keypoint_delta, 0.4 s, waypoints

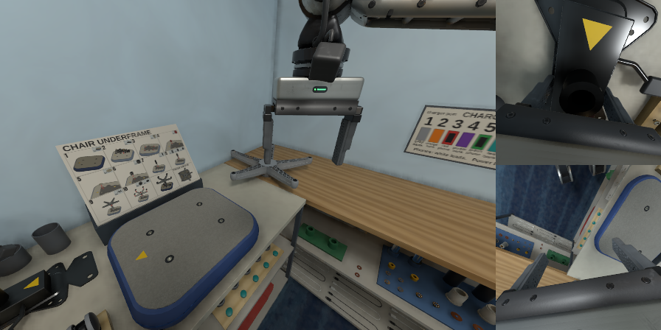R 95 117 261, 0 100 0, -100 0 3, 110. L -650 516 199, 0 100 0, 74 0 -67, 79. Base. Head 2 27. Camera 549, 0 46 89, 100 0 0

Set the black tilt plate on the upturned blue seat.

L500488500489500510511500490 B500500500
